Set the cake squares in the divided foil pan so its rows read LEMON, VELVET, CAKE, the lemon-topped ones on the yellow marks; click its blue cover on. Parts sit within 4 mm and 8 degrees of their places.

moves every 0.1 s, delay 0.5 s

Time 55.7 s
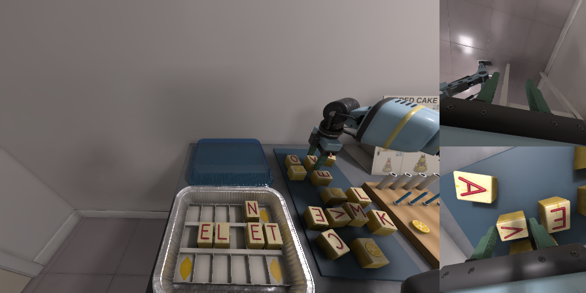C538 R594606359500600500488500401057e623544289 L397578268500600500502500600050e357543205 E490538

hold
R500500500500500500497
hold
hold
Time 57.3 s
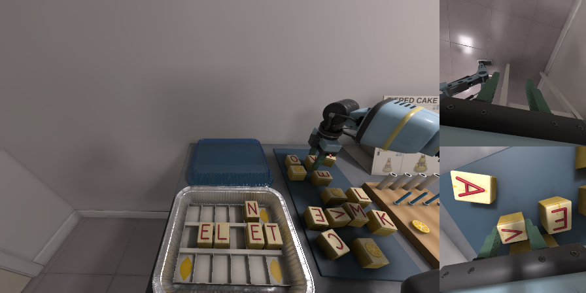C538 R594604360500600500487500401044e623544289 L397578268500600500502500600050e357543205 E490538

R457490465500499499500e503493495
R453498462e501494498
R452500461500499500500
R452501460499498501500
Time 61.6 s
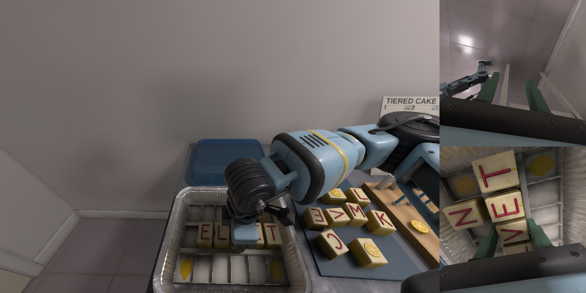C538 R513608294500600499497499400054e587542310 L397579269500600500502500600050e357543205 E490538

R550490518500486500500
R557496520500479500500
R558500520500473500500e554507463
R557500520500469499500e549506462
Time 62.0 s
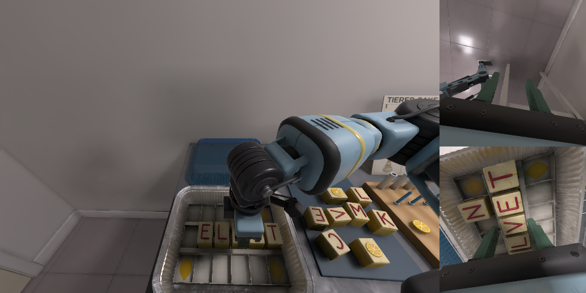C538 R515597295500600500499500400060e593535307 L397578269500600500502500600050e358543205 E490538

R555500520500466499500e541507462
R554500519500466499500
R554500520500465500500
R554500520500464500500
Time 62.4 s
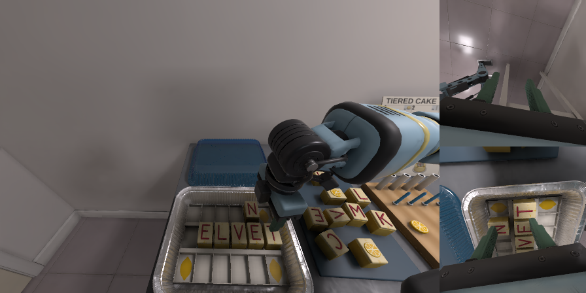C538 R537593303499600500523500403060e617537294 L397579269500600500502500600050e357543205 E490538

R552501518501464499500
R547502517501465499500
R539505514500469499500
R532507512500474500500
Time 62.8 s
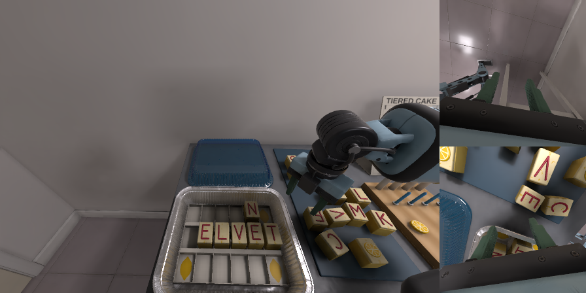C538 R561593311499600500567500425060e633541277 L397579269500600500502500600050e357543205 E490538

R523507509500480500500
R515506505500487499500
R508504503500494499500
R503502501501498500500
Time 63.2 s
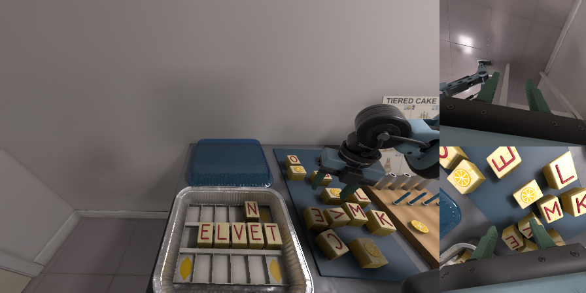C538 R583593319500600500595500468060e640544266 L397579269500600500502500600050e357543205 E490538

hold
R499500500500500500500
hold
hold
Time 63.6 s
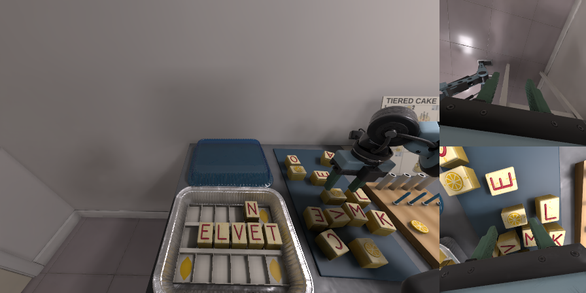C538 R592596322500600499600500494060e641545263 L397579269500600500502500600050e357543205 E490538

hold
R500506500
R500513500
R500517500
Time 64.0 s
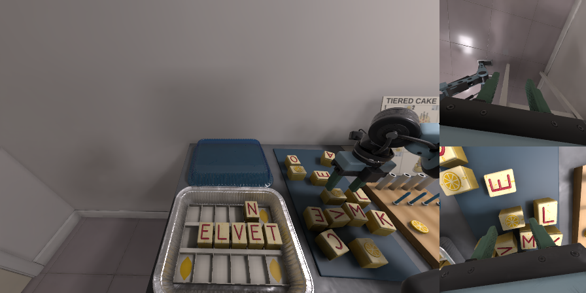C538 R592597322500600500600500494060e641545263 L397579269500600500502500600050e357543205 E490538

R500516501
R500513500
R500510500501500500497
R501508500
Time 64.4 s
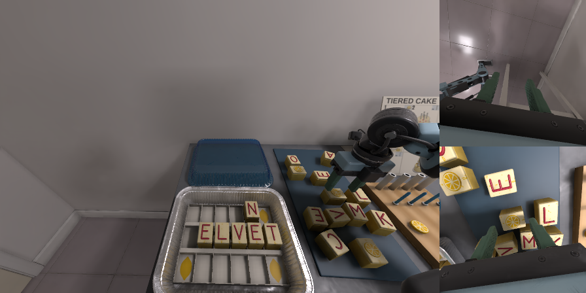C538 R592598322500600500600500494060e641545263 L397579269500600500502500600050e357543205 E490538

R500505500500501500496
R500502500
R500501500500500500497
hold
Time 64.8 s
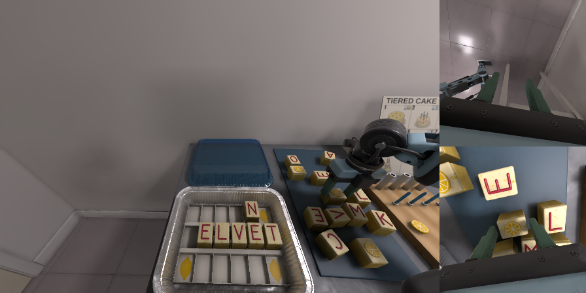C538 R592605322500600500600500494060e641546263 L397579269500600500502500600050e357543205 E490538

R500500500500500500497
hold
R500500500500500500497
hold
